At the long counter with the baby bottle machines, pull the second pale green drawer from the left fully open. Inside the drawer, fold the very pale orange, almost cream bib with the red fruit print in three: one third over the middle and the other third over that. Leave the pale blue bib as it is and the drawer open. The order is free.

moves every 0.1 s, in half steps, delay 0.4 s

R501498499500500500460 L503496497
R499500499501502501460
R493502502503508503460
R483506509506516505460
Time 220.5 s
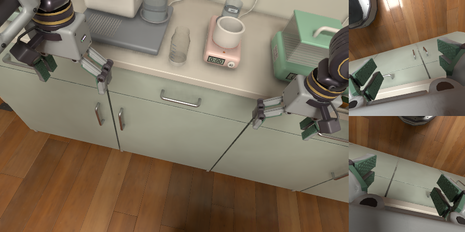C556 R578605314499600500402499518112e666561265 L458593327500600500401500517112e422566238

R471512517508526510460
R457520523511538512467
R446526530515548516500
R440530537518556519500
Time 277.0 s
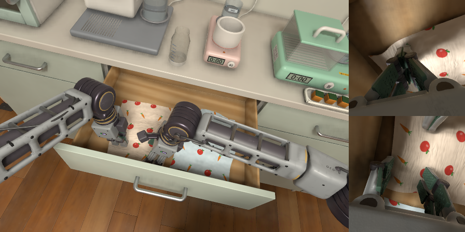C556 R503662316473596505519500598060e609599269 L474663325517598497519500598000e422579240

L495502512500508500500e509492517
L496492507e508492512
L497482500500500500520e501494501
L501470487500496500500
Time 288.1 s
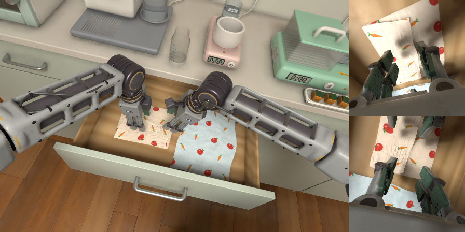C556 R518651341467593518519488597050e620593272 L490656341514599507519491598050e430573255

R501496499500500500511 L501496501500500500510
R499498507499500504500 L496498510497500500500
R495502520498498511500 L487498523494500500500
R492506539495498523500 L475498545491500498500
R487510550494498530500 L469496561487500496500
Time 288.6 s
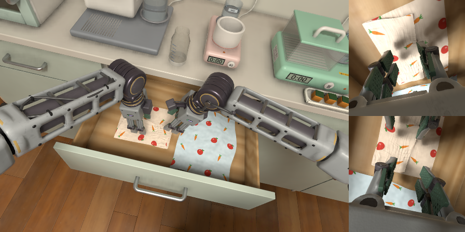C556 R518651341467593518519488597050e620593272 L490656341514599507519491598050e430573255

R488514552494498530500 L465498565486500498500e550492564
R491520540494498524500 L469502561489500498500
R494524522496500513500 L478516536493500499500
R497528506499502504500 L488528513
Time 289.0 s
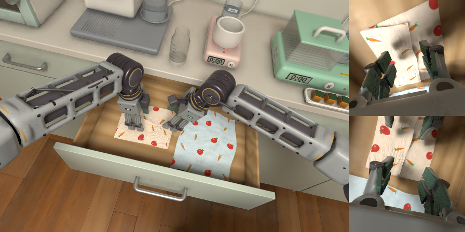C556 R517652347456589515519493598061e616597271 L486657348515599501518496598060e435572262

R501522499 L497526500
R503516497501500501500 L500518497
L501508499
R503502494500500500500
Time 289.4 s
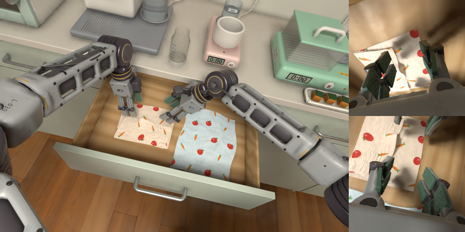C556 R514658355444582511518500598061e607600268 L480660359517598493519504598060e442573271

hold
hold
R502496491501500499495 L500496492500500500495
R502492489 L500492492503500500500
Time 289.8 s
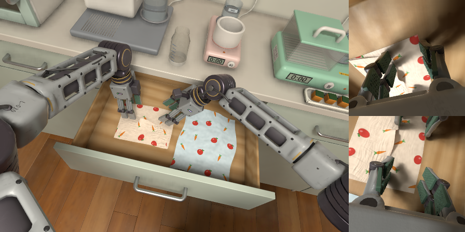C556 R514660356443582511519500598061e605600267 L480663359516598494519503598060e442574271

R501492487500500497500 L501492493
R502496489500500497500 L501494496
R500500492 L503500497497500500500
R503504494500500500491 L501504499494500500492
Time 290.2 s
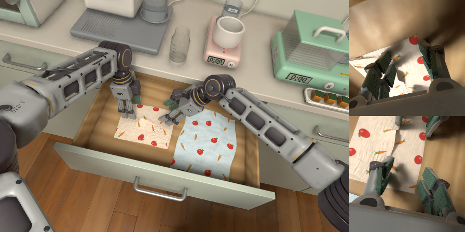C556 R514660355444582510519500598055e607601268 L480663359516598495519502598055e441574270

R502504491500500497500 L501502493
R502504489500500494490 L498502487497500500490
R501504487498500493500 L498502485
R501504487498500493490 L498502485497500500490
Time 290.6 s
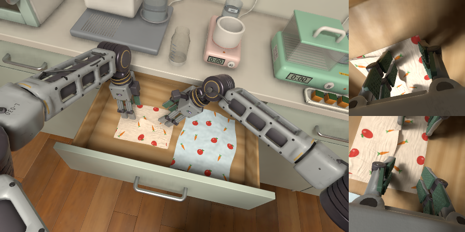C556 R514660354445583510519500598054e607601268 L480663359517598494519503598053e442574270

R501504484498500493490 L499502483
R501504484500500494490 L499502483500500500490
R501504484500500494490 L498502485500500500490
R501504484498500493490 L498500485497500500489
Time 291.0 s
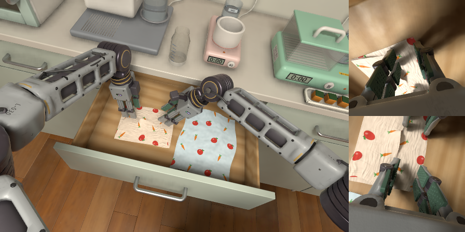C556 R513660352448585510519500598037e606600268 L480662357516598494519503598036e440574269

R499504486498500493491 L499500486
R499504486498500493494 L499500486499500499495
R501504484498500493495 L498500485500500500495
R499502486498502493500 L499498486
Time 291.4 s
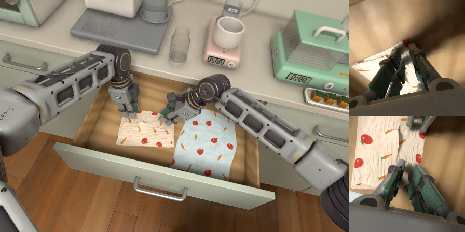C556 R513660350452587509518500598017e606599268 L480663355516598494519503598017e438574267

R499500489 L501494490503498500500
R501498493500500500500 L500492494504500498500e497492494
R503494494503500500500 L500490497508500500500e494494492
R503492494507500498500 L501490499511500499500
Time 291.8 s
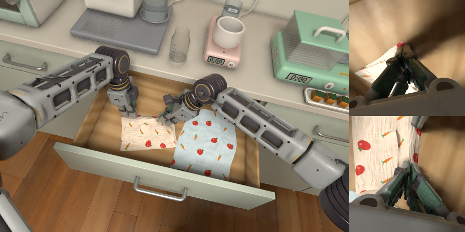C556 R512661347457590509519500598003e605598268 L479663352516598493519503598000e437574265

R503492494 L501492496507500498500
hold
hold
hold
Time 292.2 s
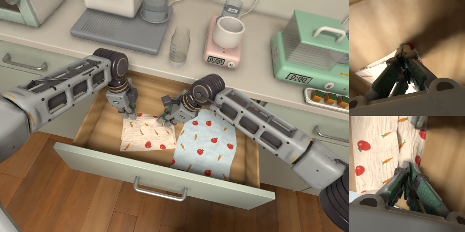C556 R512660347457590510519498598003e607598269 L479662351517599498519499598000e434574262

hold
L503490500497494500518
L504484501493488502538
L507482498494482500500
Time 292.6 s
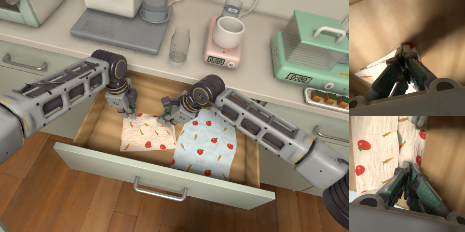C556 R512660347458590511519496598003e608598269 L479662351518598500519497598000e434574261

L504486493497478497540
L501494490500480494530
L501500490500482494500
L501508490500486497500
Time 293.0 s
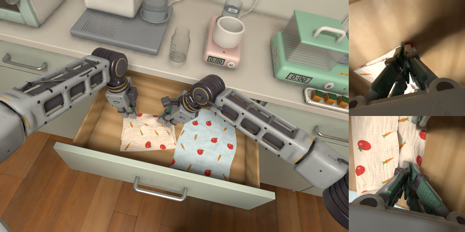C556 R512660347458590511519497598003e608598269 L480660352517598498513500599019e435573262

L502512491501490499500
L501514493500494500500
L501512496500498500490
L501506499500504500500
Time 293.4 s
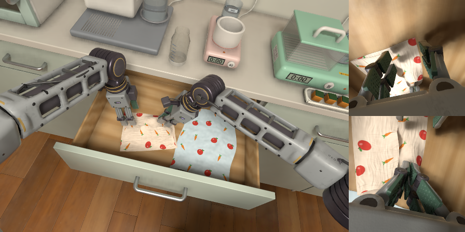C556 R512660347458590511519497598003e608598269 L480660350521598500498501600058e433574260

R500498497501500501500 L501502501500510500490
R499498499 L500504503500512500490
R499498499 L499502501500512500490
L499504501500510500490
